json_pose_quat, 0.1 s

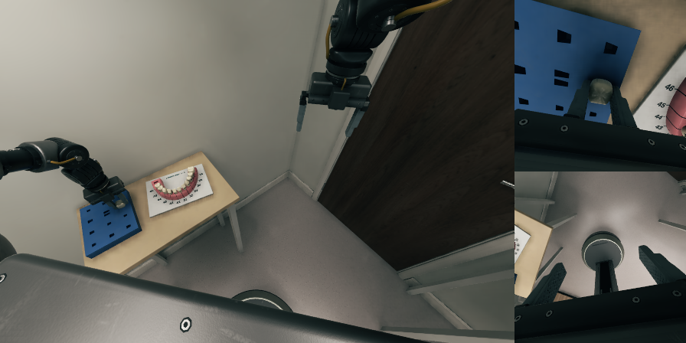R 520 -84 422, 0 0 -100, 0 -100 0, 110. L 393 631 46, -1 0 -100, 73 -69 -1, 30. Base. Camera 126 14 701, 63 11 -77, 18 -98 0
{"right": {"position": [0.520, -0.084, 0.422], "rotation": [0.000, 1.000, 0.000, 0.000], "gripper": 0.110}, "left": {"position": [0.393, 0.631, 0.046], "rotation": [0.002, -0.918, -0.396, 0.006], "gripper": 0.030}, "base": [0.000, 0.000, 0.000]}

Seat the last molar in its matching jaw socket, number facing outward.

{"right": {"position": [0.521, -0.084, 0.422]}, "left": {"position": [0.393, 0.631, 0.064], "gripper": 0.027}}
